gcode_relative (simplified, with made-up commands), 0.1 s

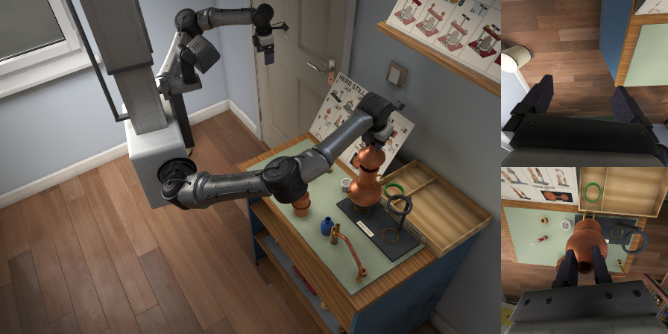R 662 -328 1204, 22 12 -97, 47 -88 0, 25. L 516 326 1190, 0 0 -100, 0 -100 0, 94. Base. Camera 78 -1116 2115, 15 67 -73, 95 -30 -8

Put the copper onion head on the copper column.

T1 G91 G1 X0.0 Y0.0 Z0.0 A0.0 B0.0 C0.0 S0.0
